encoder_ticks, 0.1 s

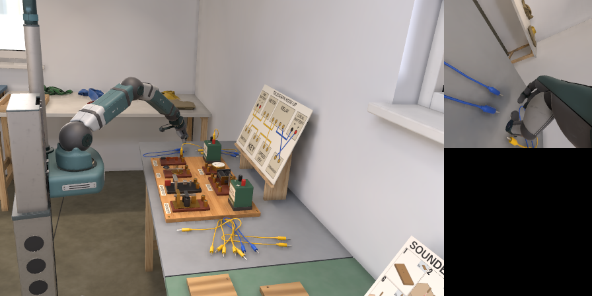R joints -41 61 63 11 -36, 647 494 54, 39 -13 -91, 37 93 3, 11, tips 17 28 106, 17 66 108, 7 43 74. Torso joints 649. Base. Camera -13 -1443 755, 39 86 -33, 92 -39 7
1586,2741,2767,2177,1640,11,17,28,106,17,66,108,7,43,74,649,0,0,2048

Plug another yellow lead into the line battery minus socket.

1586,2743,2763,2179,1640,11,17,28,106,17,66,108,7,43,74,649,2,0,2048
